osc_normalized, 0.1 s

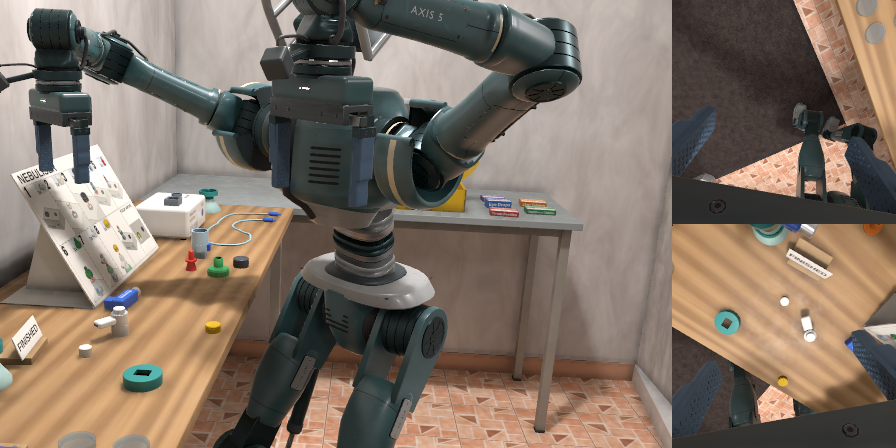R 495 -151 321, 0 0 -100, 0 -100 0, 110. L 442 351 374, 0 0 -100, 0 -100 0, 110. Base. Camera 968 866 522, -71 -65 -25, -68 73 4

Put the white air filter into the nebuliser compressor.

[0.000, 0.000, 0.000, 0.000, 0.000, 0.000, -1.00, 0.000, 0.000, 0.000, 0.000, 0.000, 0.000, -1.00, 0.011, 0.002, 0.004]
